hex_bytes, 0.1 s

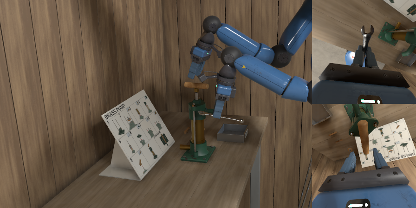R 145 349 1654, -33 93 17, -50 -2 -87, 52. L 201 451 1403, -23 97 11, 13 -8 99, 13. Base. Camera 1497, -2 27 96, 100 6 0

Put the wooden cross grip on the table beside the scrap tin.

82281C80F81D80682A706800800800800800800FED800800800
